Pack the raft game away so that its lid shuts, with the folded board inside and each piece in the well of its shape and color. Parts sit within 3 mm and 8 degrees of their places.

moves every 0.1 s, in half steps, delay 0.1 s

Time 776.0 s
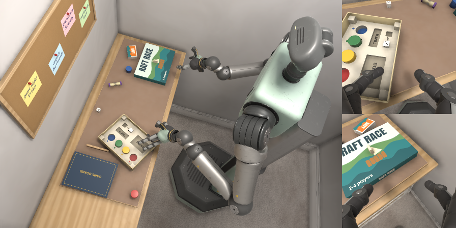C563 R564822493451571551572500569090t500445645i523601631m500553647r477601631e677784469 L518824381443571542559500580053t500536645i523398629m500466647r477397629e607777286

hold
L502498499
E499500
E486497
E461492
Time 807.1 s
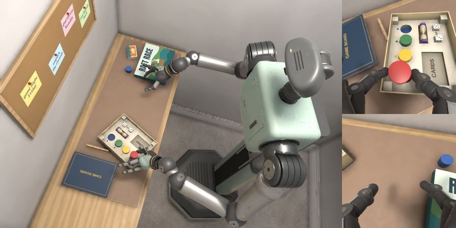C563 R507824455430571493490500600072t500454645i523602629m500544647r477602629e635783458 L497830351440570538564514575034t500528645i523406636m500476647r477406636e605788277

L502504498
hold
hold
hold
hold
L502518504
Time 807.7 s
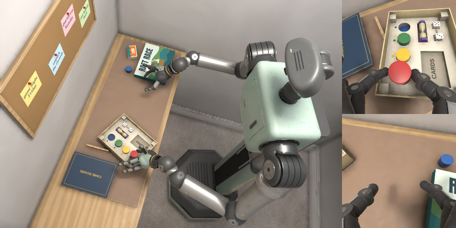C563 R507824455430571493490500600072t500454645i523602629m500544647r477602629e635783458 L497831351440570538564514575034t500528645i523406636m500476647r477406636e605788277

L500536506
L502540506
L502532500
L502518500
hold
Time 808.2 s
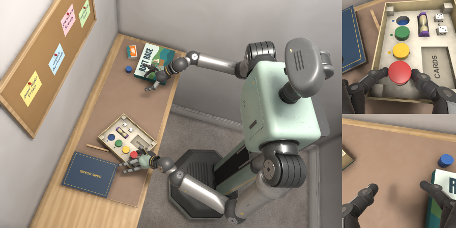C563 R507824455430571493490500600072t500454645i523602629m500544647r477602629e635783458 L497839352440570538564514575034t500528645i523406636m500476647r477406636e605789279

L502498500
L502498498
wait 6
L504500498
L504506498e496498494
L502512500
L500508498
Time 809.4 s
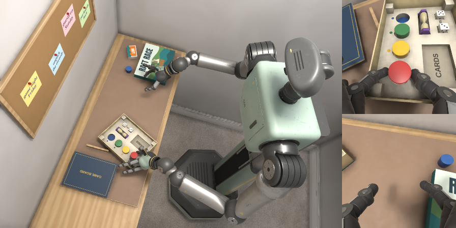C563 R507824455430571493490500600072t500454645i523602629m500544647r477602629e635783458 L497841352440570538564514575034t500528645i523406636m500476647r477406636e605789278

hold
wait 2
Lt500498500m500502500
Lt500501500m500501500
Lm500499500
hold
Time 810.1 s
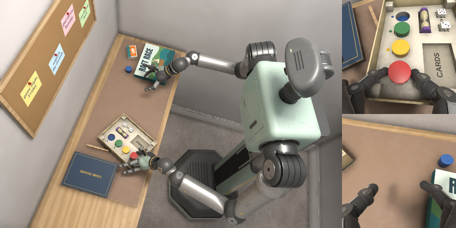C563 R507824455430571493490500600072t500454645i523602629m500544647r477602629e635783458 L497841352440570538564514575036t500528645i523406636m500475647r477406636e605789279

Lt500502500m500499500
Lt500502500m500499500
Lt500505500m500497500
Lt500505500
Lt500506500
hold
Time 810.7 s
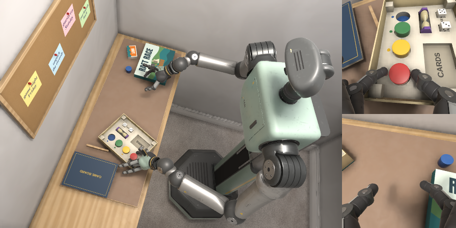C563 R507824455430571493490500600072t500454645i523602629m500544647r477602629e635783458 L497841352440570538564514576043t500533645i523406636m500472647r477406636e605789279

Lt500505500
hold
Lm500498500
Lt500503501
Lm500498499
L502488500t500502501
L502464500
L497438492502498500500t500499500i500497498m500499500r500497498
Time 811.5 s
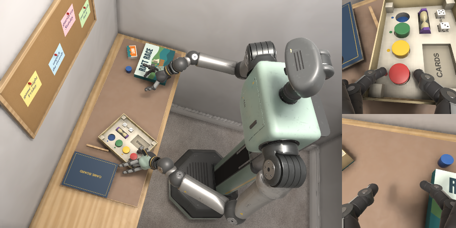C563 R507824455430571493490500600072t500454645i523602629m500544647r477602629e635783458 L497838352440570538564514576047t500535645i523406636m500470646r477406636e605789278

L495422482504492498500t500497500i500494496r500494496
L488432469506486496500t500496500i500493495r500494495
L481462455508480493500i500495495r500495496
L476486448510476493500i500497497e498500500
R502498498 L476494448512476493500i500498498m500501500r500496496e498500498
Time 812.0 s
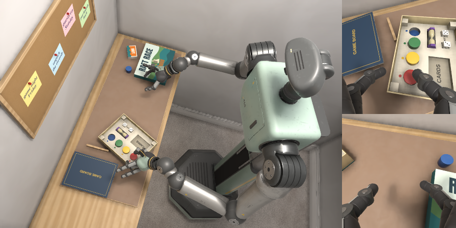C563 R507824455430571493490500600072t500454645i523602629m500544647r477602629e635783458 L492825342438571533553507585044t500532645i523401632m500470646r477400631e605789278

L479494455510480495500i500496496
L486494467508484497500i500496496
L493496480504490498500
L499498490
hold
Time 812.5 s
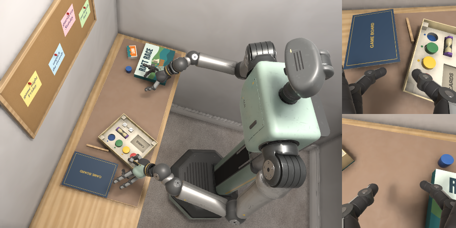C563 R507824455430571493490500600072t500454645i523602629m500544647r477602629e635783458 L489825335436571529542500591043t500532645i523401633m500471646r477398629e605789279

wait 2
E491500
E468500
E440500
E421500
E423500
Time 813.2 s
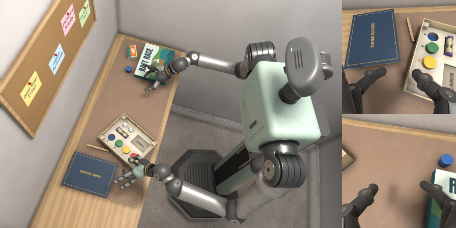C563 R507824455430571493490500600072t500454645i523602629m500544647r477602629e635783458 L489825335436571529542500591043t500532645i523401633m500471646r477398629e605789279

E447500
hold
hold
hold
hold
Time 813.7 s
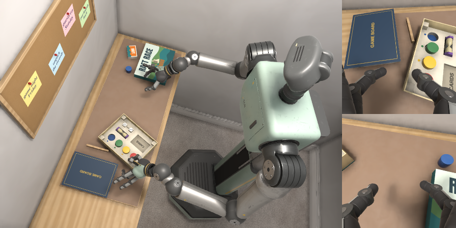C563 R507824455430571493490500600072t500454645i523602629m500544647r477602629e635783458 L489825335436571529542500591043t500532645i523401633m500471646r477398629e605789279

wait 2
B500499501
B498495509
B495488525
B491479543
B489472555
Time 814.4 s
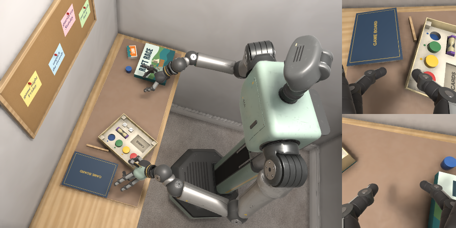C563 R504824451430571489485500599072t500454645i523602629m500544647r477602629e630783463 L491825330435571526537500593043t500532645i523401633m500471646r477398629e613789281

L504496505 B488469560
B489471558
B491476548
B494484533
hold
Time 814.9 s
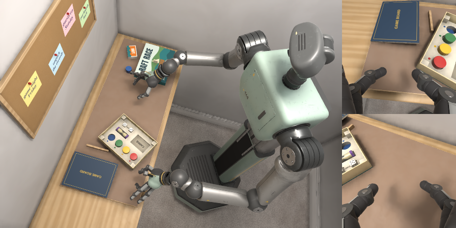C563 R493824439434571475465500594072t500454645i523602629m500544647r477602629e615783474 L506824318431571512517500599043t500532645i523401633m500471646r477398629e633789293

hold
hold
hold
hold
hold
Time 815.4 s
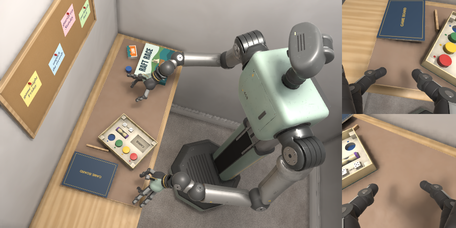C563 R493824437434571475465500593072t500454645i523602629m500544647r477602629e615783474 L506825316431571512517500599043t500532645i523401633m500471646r477398629e633789293

hold
hold
hold
hold
Li500498498m500499500
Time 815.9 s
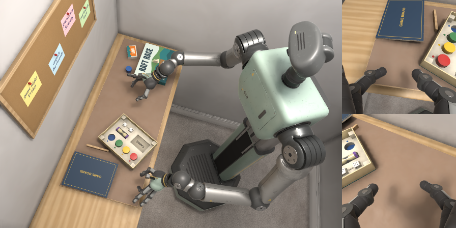C563 R493824438434571475465500593072t500454645i523602629m500544647r477602629e615783474 L506825317431571512517500599043t500532645i523401633m500471646r477398629e633789293

Lt500506502i500501501m500493502r500504504
Lt500521504i500507505m500482503r500513510
Lt500535502i500514509m500467502r500522515
Lt500535499i500521511m500466499r500525514
Lt500529496i500518509r500518509
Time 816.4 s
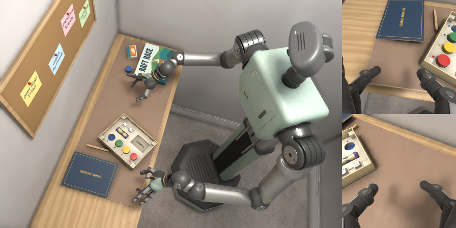C563 R493824438434571475465500593072t500454645i523602629m500544647r477602629e615783474 L506825317431571512517500599099t500559649i523415642m500442650r477416642e633789293

Lt500518496m500484497
Lt500510497
hold
R502498502500500502500 Lt500501499
R505498513507502507500
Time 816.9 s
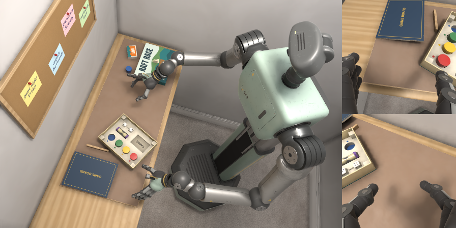C563 R493824438434571475465500593072t500454645i523602629m500544647r477602629e615783474 L506825317431571512517500599126t500575645i523426647m500426647r477426646e633789293

R508496529517502513500
R511488549528504519500
R515480566539506521500
R518466584550510517500
R516450595557512511500
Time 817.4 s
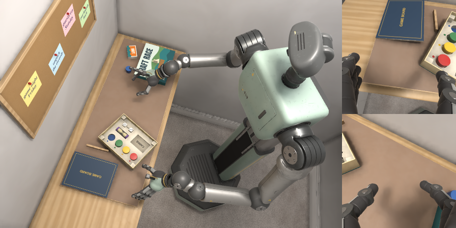C563 R495820454423564498471467590072t500454645i523602629m500544647r477602629e627780476 L506825317431571512517500599126t500575645i523426647m500426647r477426646e633789293

R513438597559512501500
R508430596559510489500e474470554
R501424591558508473500e439464567
R497424588555504459500
R497430588551496447500
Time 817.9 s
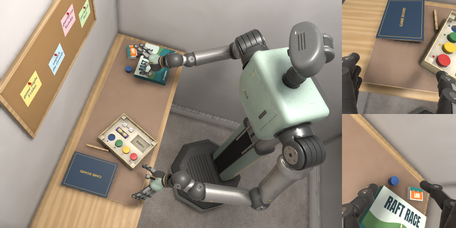C563 R497802480434566537466430563073t500454645i523602629m500544647r477602629e619773488 L506825317431571512517500599126t500575645i523426647m500426647r477426646e633789293

R501438591545490438500
R510462594537484430500
R513484597530474421500
R513520597515466420500
R512550593501458422500
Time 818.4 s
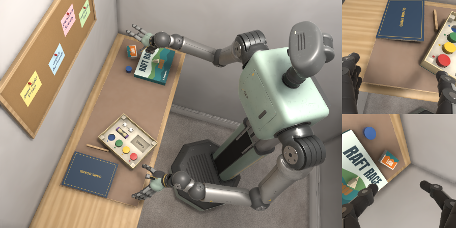C563 R499795503470580551420449533073t500454645i523602629m500544647r477602629e596783471 L506825316431571512517500599126t500575645i523426647m500426647r477426646e633789293

R507576578489452431500
R496594562477450441500
R480596543467452457500
R465584529464458472500
R455564521462470485500
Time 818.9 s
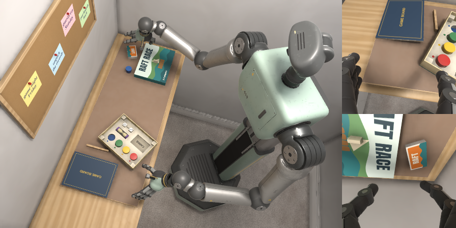C563 R495821521501597524401503491073t500454645i523602629m500544647r477602629e573777468 L506825317431571512517500599126t500575645i523426647m500426647r477426646e633789293

R450538518465484497500
R456512517470494504500
R467494519478502504500
R482504514487504505500
R494530503
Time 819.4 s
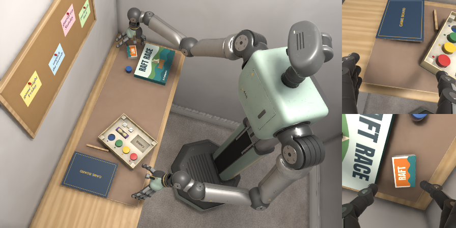C563 R484826526500600500401500484073t500454645i523602629m500544647r477602629e557761477 L506825317431571512517500599126t500575645i523426647m500426647r477426646e633789293

R502542498
R504536499
R504520499
R504506497
hold
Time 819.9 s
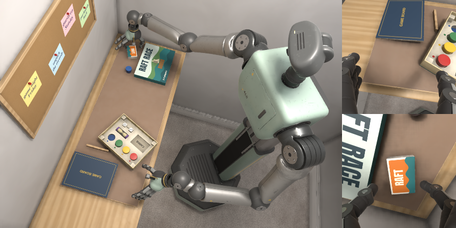C563 R484834526500600499401500484073t500454645i523602629m500544647r477602629e557760478 L506825317431571512517500599126t500575645i523426647m500426647r477426646e633789293

hold
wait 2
R504496497
R503496495
hold
hold
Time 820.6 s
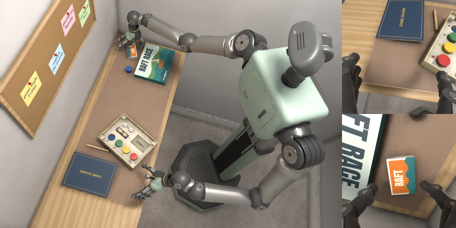C563 R484834526500600500401500484073t500454645i523602629m500544647r477602629e557761477 L506825317431571512517500599126t500575645i523426647m500426647r477426646e633789293

R502500500
R498518498
R494538499500498500500
R496544499
R500536502
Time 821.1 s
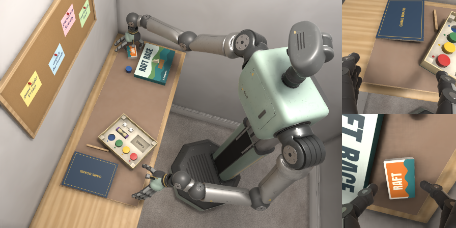C563 R483840526500600499401500483073t500454645i523602629m500544647r477602629e554755479 L506825317431571512517500599126t500575645i523426647m500426647r477426646e633789293

R504520499
hold
hold
Rt500501500m500498500
Rt500505500m500495500
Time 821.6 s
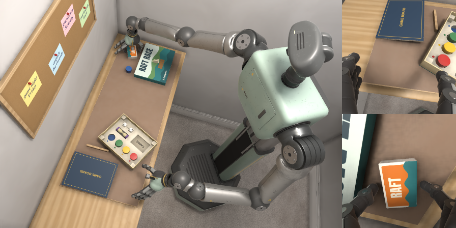C563 R483844526500600499401500483072t500454645i523602629m500544647r477602629e552753480 L506825317431571512517500599126t500575645i523426647m500426647r477426646e633789293

Rt500508500m500492500
Rt500511500m500489500
Rt500501500m500497500
Rt500502499i500497503m500496499r500498502
Rt500503499i500494505m500495499r500497503
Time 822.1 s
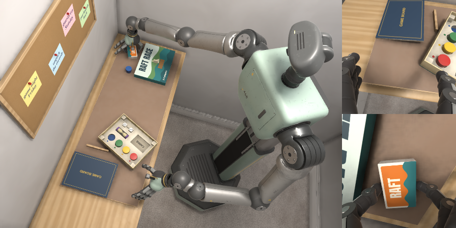C563 R483845526500600499401500483057t500461645i523602629m500536647r477602629e552753480 L506825317431571512517500599126t500575645i523426647m500426647r477426646e633789293

Rr500496503
Ri500497503r500495504
Ri500497503r500495504
Ri500497502
Rt500503500i500499501r500497503
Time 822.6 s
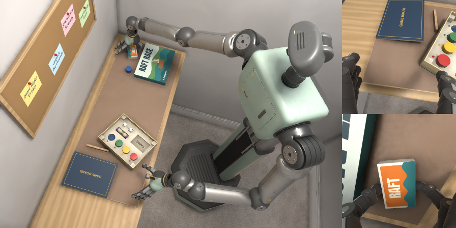C563 R483845526500600499401500483055t500462645i523597634m500535646r477596634e552753480 L506825317431571512517500599126t500575645i523426647m500426647r477426646e633789293

Ri500501499r500497502
hold
hold
hold
R506494497
hold
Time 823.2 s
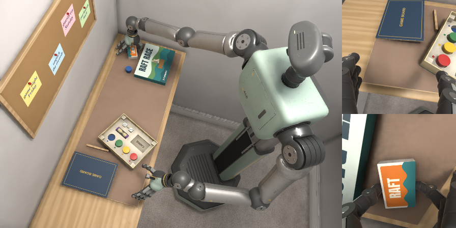C563 R483844526500600500401500483055t500462645i523594637m500535646r477593636e553753480 L506825317431571512517500599126t500575645i523426647m500426647r477426646e633789293

hold
hold
R504468497
R503436495
R505414483500506500500
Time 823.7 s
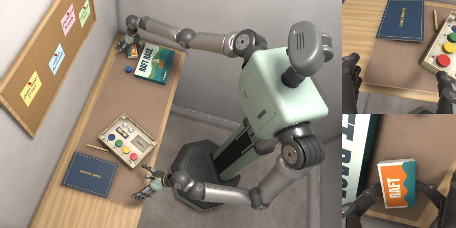C563 R483836526500600500401500484055t500462645i523594637m500535646r477593636e555757479 L506825317431571512517500599126t500575645i523426647m500426647r477426646e633789293

R507410464500514500500
R512436435500528500500
R515468408500542500500
R516490393500548500500
R516494391500548500500
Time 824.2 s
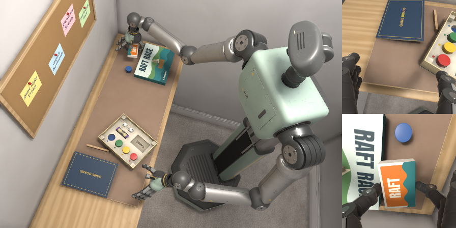C563 R486825508499600501401499513055t500462645i523594637m500535646r477593636e561774461 L506825317431571512517500599126t500575645i523426647m500426647r477426646e633789293

R517498389500548500500
R518498391500548500500
R518498391498550500500
R516498393500550500500
R516498393500548500500
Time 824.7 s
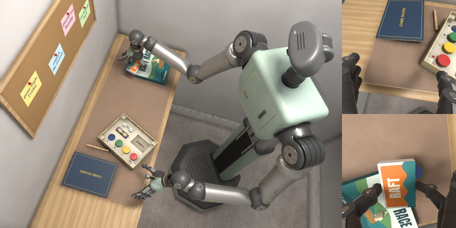C563 R490825478499600501417498556055t500462645i523594637m500535646r477593636e572784444 L506825317431571512517500599126t500575645i523426647m500426647r477426646e633789293

R516498391500548500500
R516498393500548500500
R516498395500548500500
R516498395500548500500
R516498393500548502500
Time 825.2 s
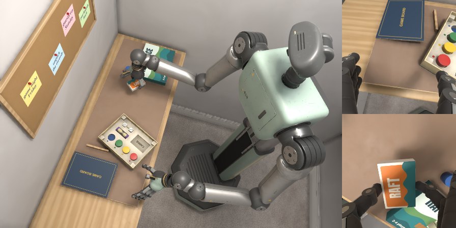C563 R493825449499600502450497586055t500462645i523594637m500535646r477593636e581789437 L506825317431571512517500599126t500575645i523426647m500426647r477426646e633789293

R516498393500548502500
R516498395500548500500
R516498395500550500500
R515498395500548500500
R515496397500548500500
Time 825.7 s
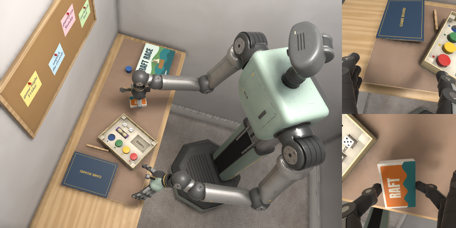C563 R497825420500600504493496600055t500462645i523594637m500535646r477593636e583789436 L506825317431571512517500599126t500575645i523426647m500426647r477426646e633789293

R515498395500548500500
R516498393500550500500
R515496395500548500500
R516498395500548500500
R516498395500548500500
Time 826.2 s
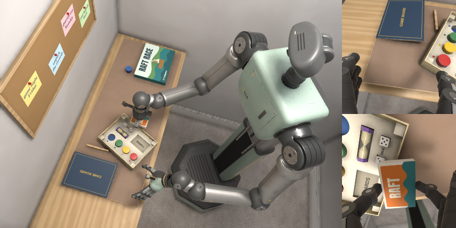C563 R501825391502600505538495593055t500462645i523594637m500535646r477593636e576787430 L506825317431571512517500599126t500575645i523426647m500426647r477426646e633789293

R515504397500548500500
R513512408500544500500
R511524439500528500500
R507532472498512500500
R503522493498504500500
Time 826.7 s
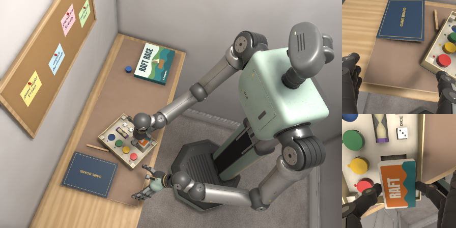C563 R504831371504600504565495576055t500462645i523594637m500535646r477593636e573784420 L506825316431571512517500599126t500575645i523426647m500426647r477426646e633789293

R502506502
hold
hold
hold
hold
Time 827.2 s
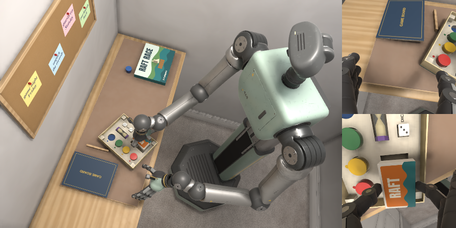C563 R504831371503600504565495576055t500462645i523594637m500535646r477593636e573785420 L506825316431571512517500599126t500575645i523426647m500426647r477426646e633789293

R501500504
R499500506
hold
hold
R500514498
R497528496
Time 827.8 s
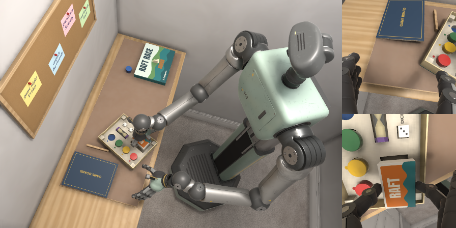C563 R503832371503600504565495576055t500462645i523594637m500535646r477593636e573785419 L506825316431571512517500599126t500575645i523426647m500426647r477426646e633789293

R497532496500498500500
R500526500
R502514502
hold
R502498502
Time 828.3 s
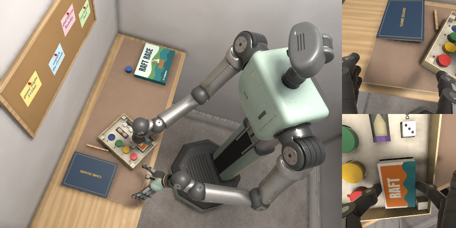C563 R503838371503600504564495577055t500462645i523594637m500535646r477593636e574785417 L506825316431571512517500599126t500575645i523426647m500426647r477426646e633789293

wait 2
R502500502
R502502502
R502506500
R502508500
R502506502
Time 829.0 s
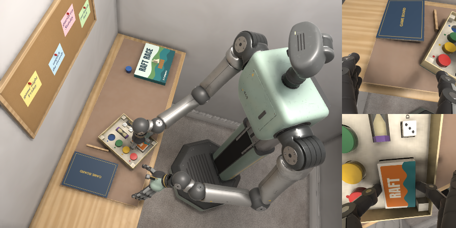C563 R503840371503600504564495577055t500462645i523594637m500535646r477593636e575785416 L506825316431571512517500599126t500575645i523426647m500426647r477426646e633789293

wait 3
Rt500501500i500502499m500498500
Rt500499500i500501500m500499500
Rm500501500
Rt500499500
Rt500499500m500502500
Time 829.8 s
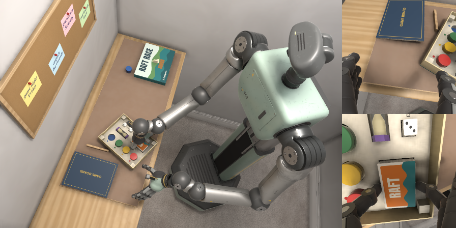C563 R503841371503600504564495577057t500461645i523594637m500535647r477593636e575785416 L506825316431571512517500599126t500575645i523426647m500426647r477426646e633789293

Rt500498500
Rt500497500m500503500
Rt500498500i500503498m500503500r500503498
Ri500506495r500506496
Ri500505496r500507495
Ri500506495r500506495
Ri500505496r500504497
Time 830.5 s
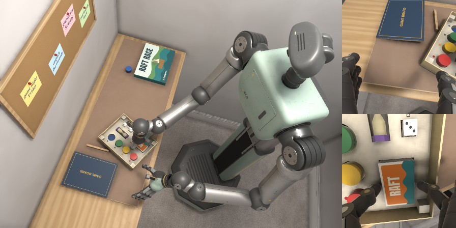C563 R503841371503600504564495577062t500459645i523598633m500539646r477599632e575785416 L506825316431571512517500599126t500575645i523426647m500426647r477426646e633789293

hold
Ri500502498r500502498
hold
R500486502i500502498
R500462502
R502440502
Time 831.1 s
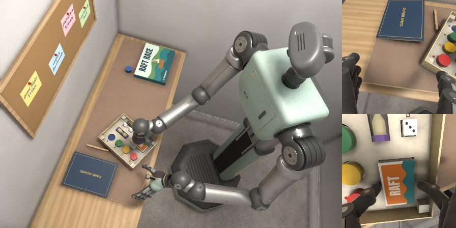C563 R503839371503600504564495576062t500459645i523600631m500539646r477602629e574785418 L506825316431571512517500599126t500575645i523426647m500426647r477426646e633789293

R502426502e482496512
R494430511499498506500i500503497
R481454528495494515500
R471468550493486528500
R467462570493476540500
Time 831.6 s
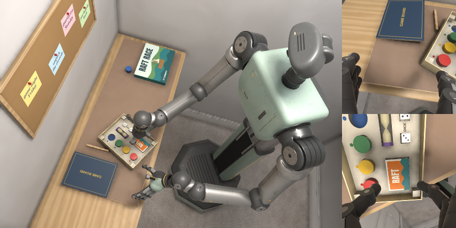C563 R500823374495600502562502579062t500459645i523600631m500539646r477603629e574786426 L506825316431571512517500599126t500575645i523426647m500426647r477426646e633789293

R479462592495468548500
R504470607500462551500
R530488612507466546500t500503500i500502498m500497500
R546510613513472536500m500495500r500500501
R546522611518482529500t500514498i500500499m500479496r500497503
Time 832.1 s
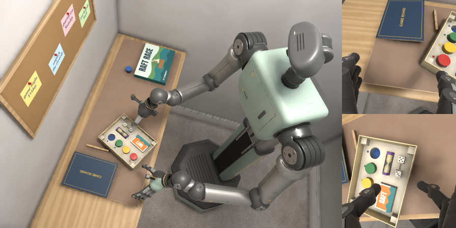C563 R499816401455589494530521593061t500460645i523600632m500538646r477603629e603792447 L506825317431571512517500599126t500575645i523426647m500426647r477426646e633789293

R534522612519492527500t500502500i500503497m500498500r500500501
R512508616520496529500t500506499i500503497m500493499e578476568
R490492618522498530500t500497501m500508502e559474564
R471474614520496531500e536476552
R457462604520494531500
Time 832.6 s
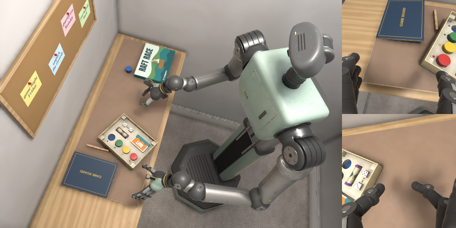C563 R502818432433574505518509598047t500466644i523598633m500531646r477602630e624787462 L506825317431571512517500599126t500575645i523426647m500426647r477426646e633789293

R446456602520492531500e503480546
R439458597519490527500e487480549
R438468600520488519500e475480552
R440484603516486511500e465478553
R451502607511488502500e461474552
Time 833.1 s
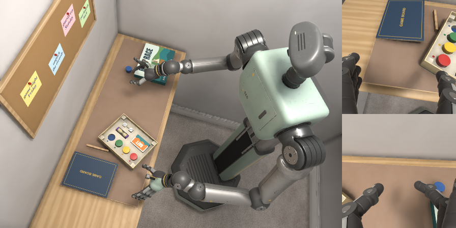C563 R485808459418556510508494600053t500464645i523598633m500534647r477602629e620781476 L506825317431571512517500599126t500575645i523426647m500426647r477426646e633789293

R466522608504490491500e460474548
R484540605499494484500e464474544
R503554591492496479500e470476536
R516556572488498480500e475480527
R523548546486498482500
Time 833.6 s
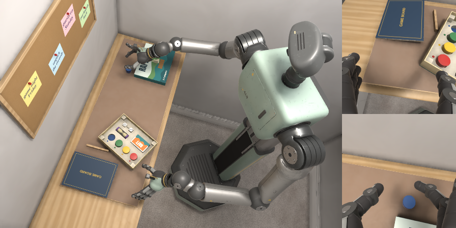C563 R480818486424565503500495600053t500464645i523598633m500534647r477602629e611775487 L506825317431571512517500599126t500575645i523426647m500426647r477426646e633789293

R521544524491498487500
R512546510
R504544499500500498500
R502534498
R502520498
